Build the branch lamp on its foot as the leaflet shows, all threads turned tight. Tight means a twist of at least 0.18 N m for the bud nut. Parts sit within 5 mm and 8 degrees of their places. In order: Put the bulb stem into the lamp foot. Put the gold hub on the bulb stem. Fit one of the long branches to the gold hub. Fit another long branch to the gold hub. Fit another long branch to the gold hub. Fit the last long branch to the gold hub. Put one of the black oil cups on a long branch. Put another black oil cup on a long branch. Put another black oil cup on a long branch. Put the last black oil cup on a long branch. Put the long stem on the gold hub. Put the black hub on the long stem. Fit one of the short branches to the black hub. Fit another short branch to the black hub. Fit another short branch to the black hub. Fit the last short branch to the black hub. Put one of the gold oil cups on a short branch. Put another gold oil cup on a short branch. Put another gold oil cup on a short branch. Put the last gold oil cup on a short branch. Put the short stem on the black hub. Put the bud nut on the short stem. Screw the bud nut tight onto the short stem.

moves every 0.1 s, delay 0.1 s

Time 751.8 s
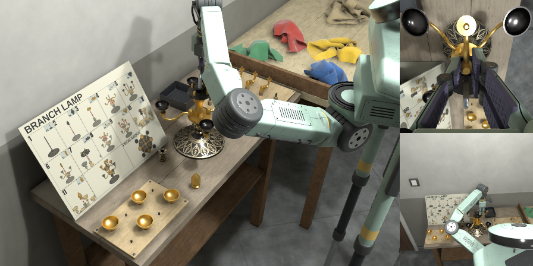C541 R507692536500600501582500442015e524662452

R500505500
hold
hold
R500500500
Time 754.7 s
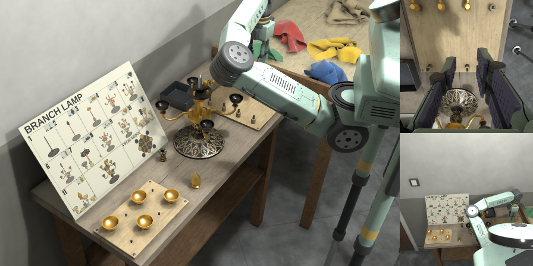C541 R552703584500600500582500443029e522656500

R520540528
R514536520
R510532515
R505524509
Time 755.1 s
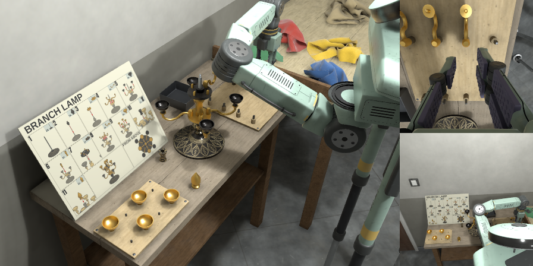C541 R561720596500600500582500443029e524662514

R503517504500500500500
R501508501
hold
R499500500
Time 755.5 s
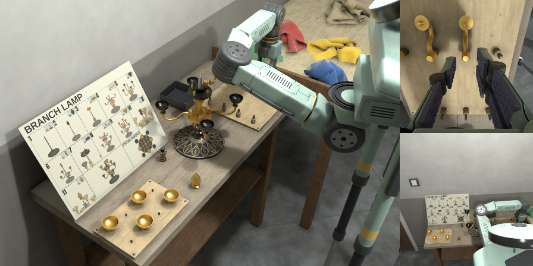C541 R563728599500600500582500443029e524666517

hold
hold
hold
R500506500
R500514500
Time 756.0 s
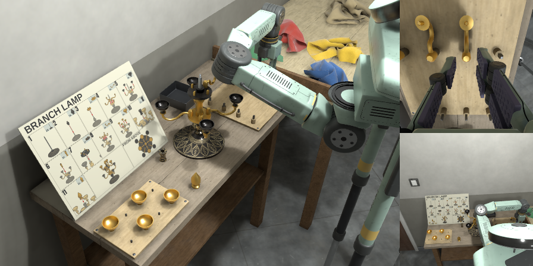C541 R563728599500600500582500443029e524666517

R500520500
R500521500
R500517500
R500513500
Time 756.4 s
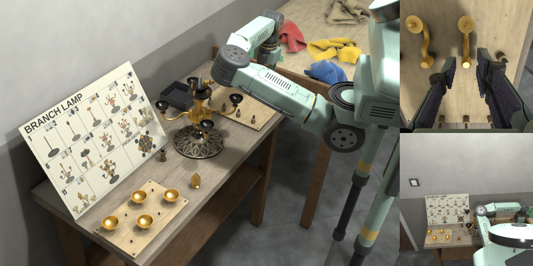C541 R563736599500600500582500443029e523670518

R500507500
hold
hold
R500500500500500500478
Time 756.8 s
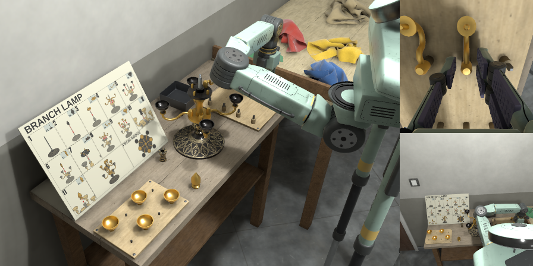C541 R563738599500600500582500443029e523671518

hold
hold
hold
hold
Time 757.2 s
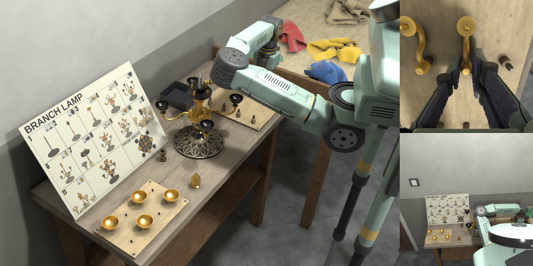C541 R563738599500600500582500443015e523671518

hold
hold
hold
hold
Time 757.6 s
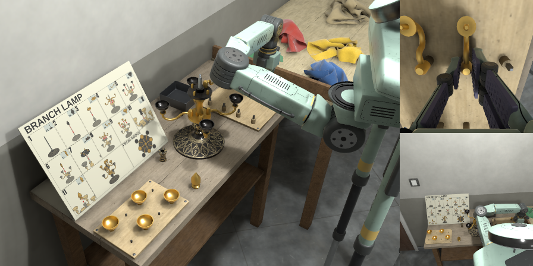C541 R563738599500600500582500443015e523671518

hold
R500491500
R500480499500499500500
R498468498500496500500
R494461495500492500500
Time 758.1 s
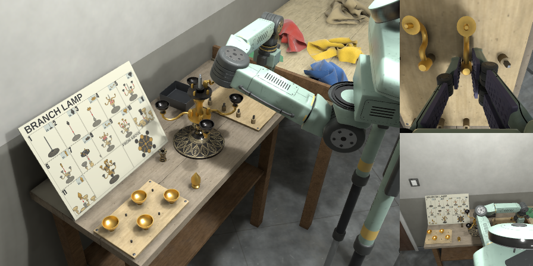C541 R563735599500600500582500443015e523669517

R485453487500485500500e499483481
R476448477500480499500e494490472
R469450470500478499500e493489464
R465453466500477500500
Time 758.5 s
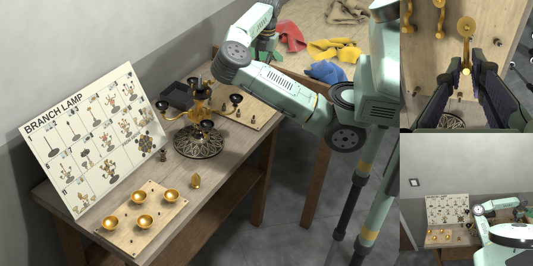C541 R557716593500600501592500460015e522662509

R463456463500476500500
R461458461499476500500
R460462460499476500500
R458465460500476500500
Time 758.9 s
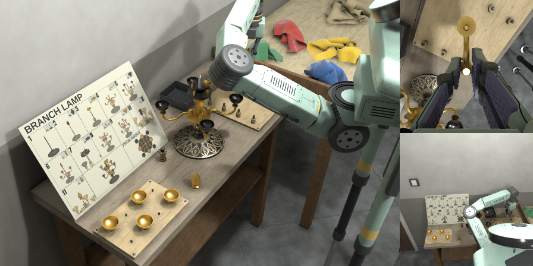C541 R539694576500600502600500497015e522652487

R456469458500475500500
R454472456499474500500
R454477455499473501500
R454482456500472501500
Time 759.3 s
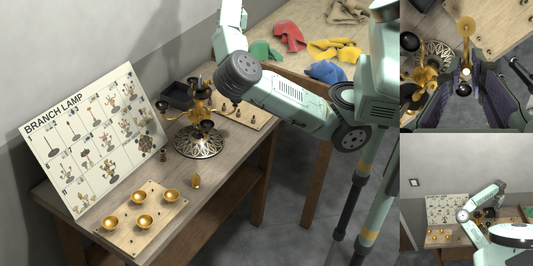C541 R523683561500600502596499529015e525649473

R454490457500472501500
R455498460500472500500
R465509468500475500500
R474516476500478501500
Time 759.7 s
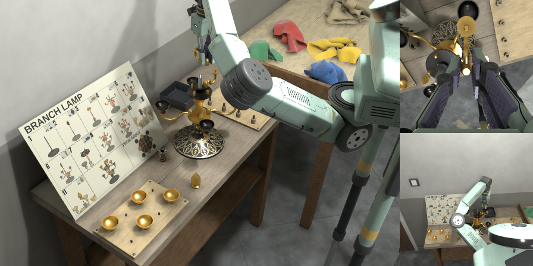C541 R504678543499600502576500565015e529647460

R485518487499485501500
R493515495499490501500
R498510499
hold
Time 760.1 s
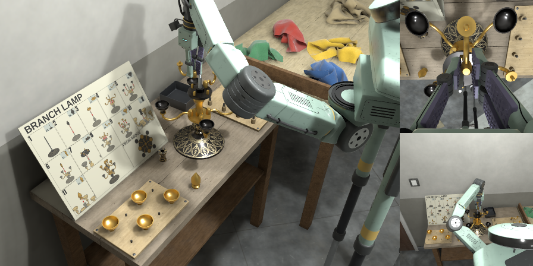C541 R496685536498600501557501582015e530648455

R500500500501500500500
hold
hold
R500501499
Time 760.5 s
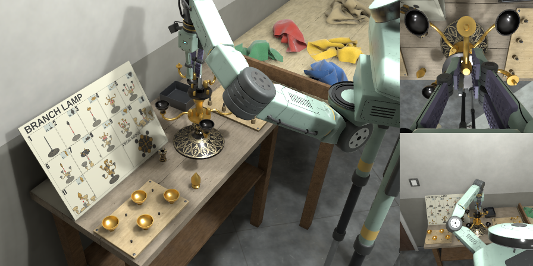C541 R496686536498600501557500582015e530648454

R499503498
R498505497500501499500
R498505497
R498505497
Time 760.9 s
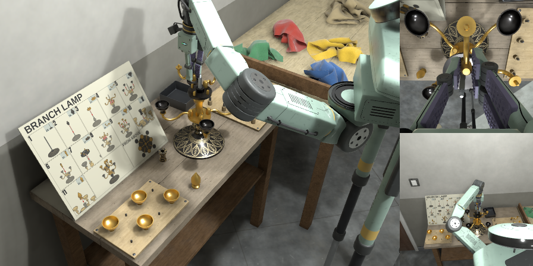C541 R496687535499600501558500582015e529650453

R499504498
R500505499
R500505500
R500505500
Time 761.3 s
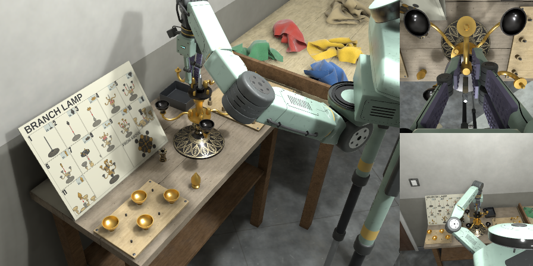C541 R495689534499600501558500582015e529650453

R500505500
R500506500
R500506500
R500506500
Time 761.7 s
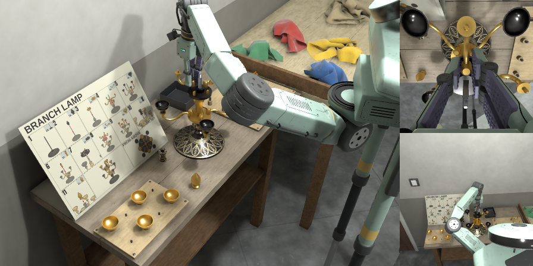C541 R495691534499600501558500582015e529651452

R500505500
hold
hold
hold
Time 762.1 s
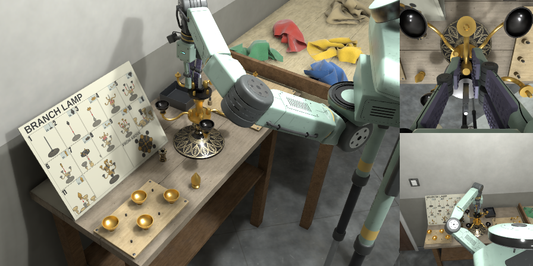C541 R495693534498600501558500582015e529652452

R500501500500500500511
hold
hold
hold
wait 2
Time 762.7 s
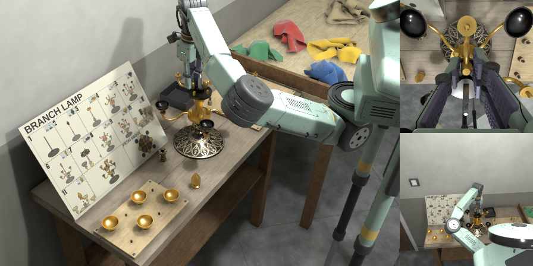C541 R495693534498600501558500582021e529652452

hold
R500493500
R501483500
R503471503
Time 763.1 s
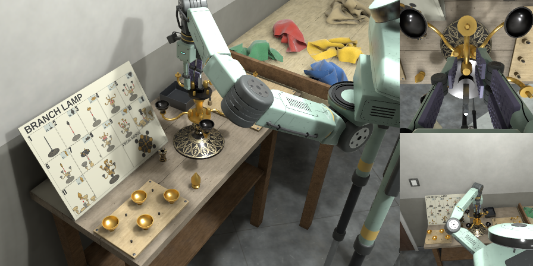C541 R495691534499600501557500582026e529651452

R506465507
R514468518499507499500
R523476531498516497500
R532489543497524497500
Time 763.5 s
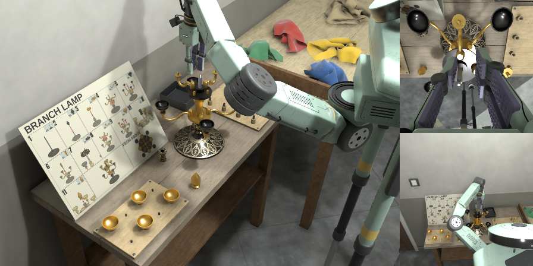C541 R498679538499600501560500580026e530646457

R536501549496529497500
R539510552495531497500
R538516552495530497500
R538520551496530498500
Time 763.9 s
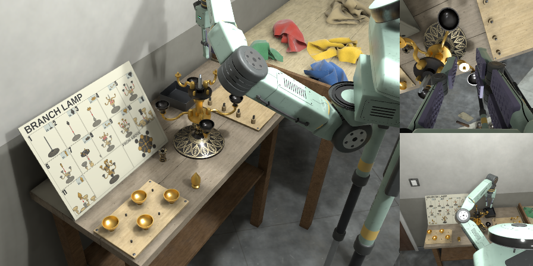C541 R515679560503600494589500545026e526646482

R536523549496529498503
R535525548495528499500
R535527548495528499500
R534530547496528500500
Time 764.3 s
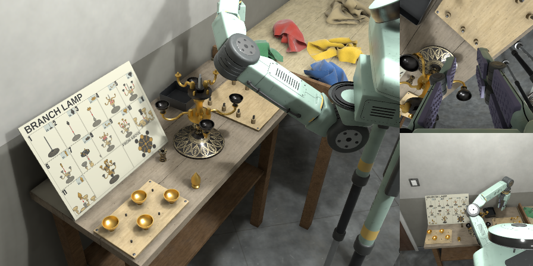C541 R529687578502599486600500509029e526650500

R533533545497527501500
R531537544497527501500
R529541542496526501500
R525543536497523502500
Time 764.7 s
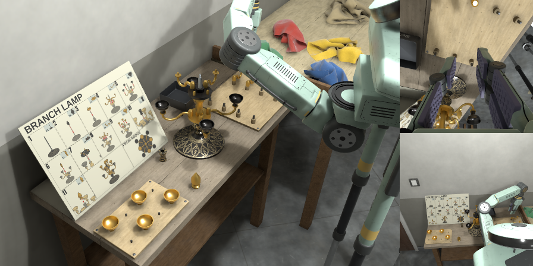C541 R545704600493598479593499464029e532660528

R520544528498519502500
R513541519499512501500
R506536510500505500500
R502528504
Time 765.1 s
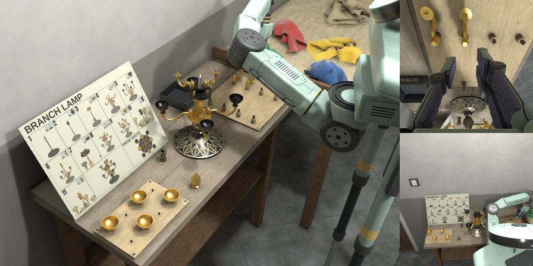C541 R553721611486596478583499444029e536668538

R499519500
R499510499
hold
hold
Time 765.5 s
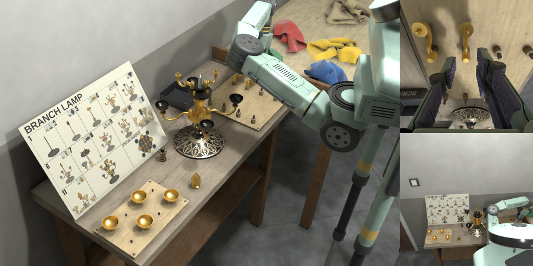C541 R553728611486597478582499443029e535671538

hold
R499506498
R497513496501501501500
R496518495
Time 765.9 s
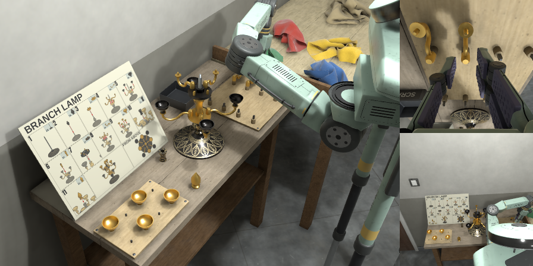C541 R552731610485597479582500443029e534672537

R496519495
R497518496
R498513497
R499506499
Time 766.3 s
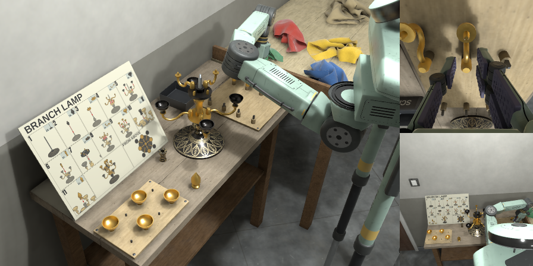C541 R551738608485597479582500443029e532674535

hold
hold
R500500500500500500478
hold
hold
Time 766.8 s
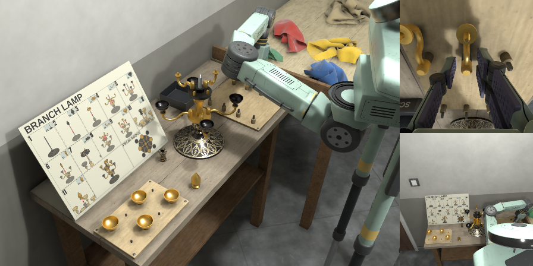C541 R551739608485597479582501443029e532675535

hold
hold
hold
hold
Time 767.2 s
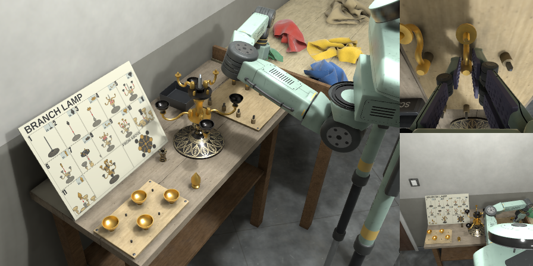C541 R551739608485597479582501443015e532675535

hold
hold
hold
R500492500
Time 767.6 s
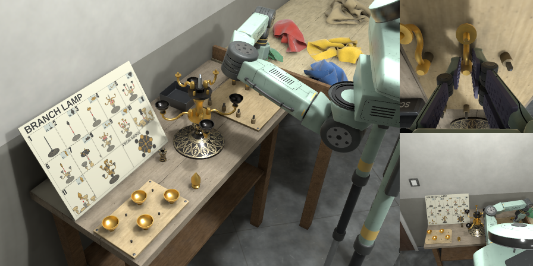C541 R551739608485597479582500443015e532675535

R500483500
R500472498500502500500
R501467494500506500500
R502464482500512500500
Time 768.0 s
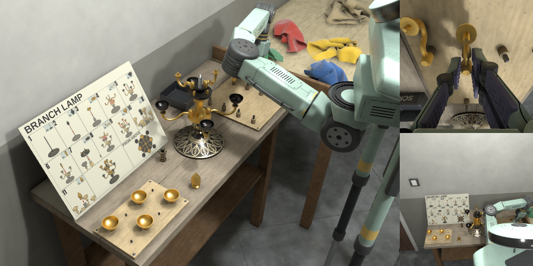C541 R551732608485597480581501442015e532672534

R501464468500518500500
R499466455500521500500e482483457
R497467447499522499500
R494468444499523499500
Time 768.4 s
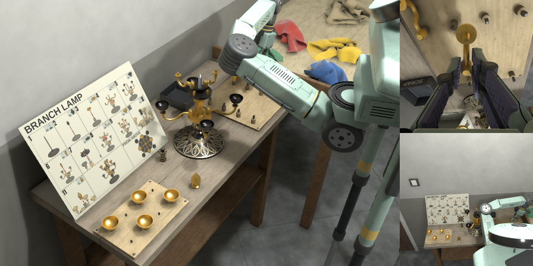C541 R551716593479597486562502422015e525662517

R491469443499523499500
R488471444499522499500
R484472445499522500500
R480473445499522500500e498495435
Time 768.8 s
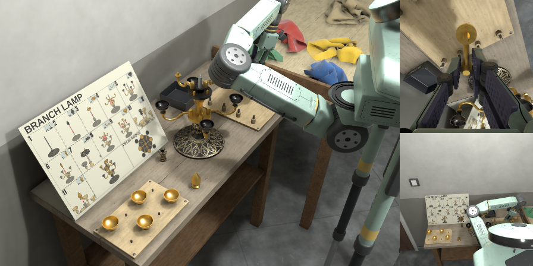C541 R547704572477597492537502407015e521659497

R477473446498523499500e502497432
R474473447498524499500e508497430
R470474449499524499500e516496428
R466476451499525499500e521498430
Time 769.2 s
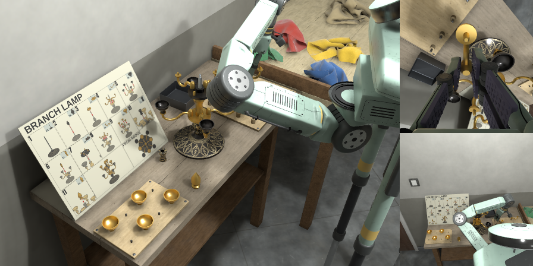C541 R538693550476597500504501400015e521658469

R462477453499526500500e523503437
R460481459499525500500e523504447
R460487465499523500500e521504459
R464495473499521500500e515507470
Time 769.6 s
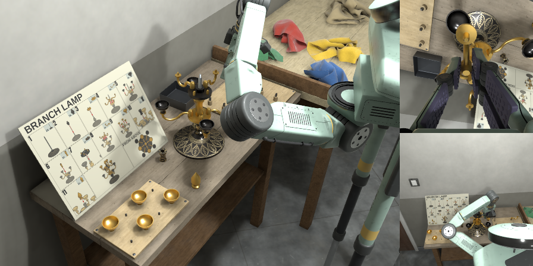C541 R522683531478597508468501405015e530658443

R471504481500518500500e507513481
R481510489500513500500e503512488
R490511495500507501500e503506492
R497507499500503501500e503500496
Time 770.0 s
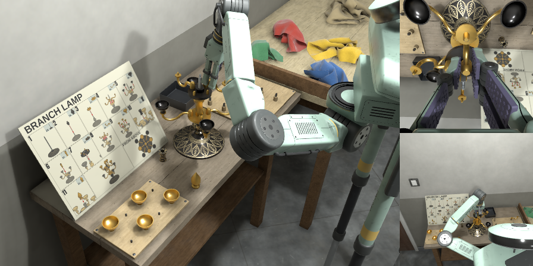C541 R510684522481597513445501417015e534663433

hold
hold
hold
R501501501
R501503502
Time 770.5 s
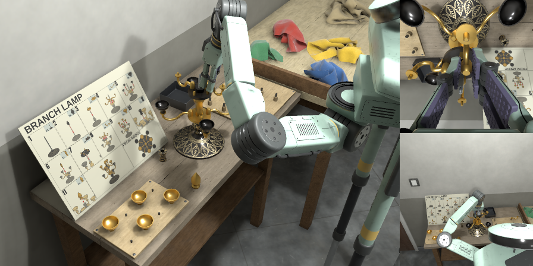C541 R509686522481597514443500418015e534663432

R501504503
R501504504
R501504504
R501504503499500500500
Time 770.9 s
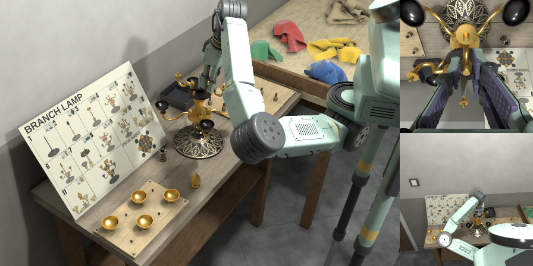C541 R510688523481597514443500418015e534663433

R501505502
R501505501
R500505500
R500505499
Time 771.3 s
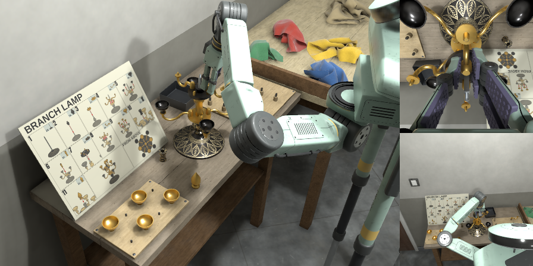C541 R510690524481597513443499418015e533664433

R500506500
R500506500
R500505500
R500506500
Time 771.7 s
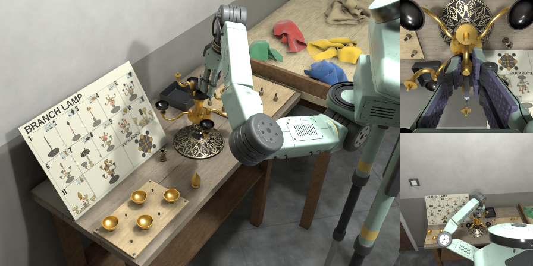C541 R510692524481597513443499418015e533665432

R500505500
hold
R500500500
hold
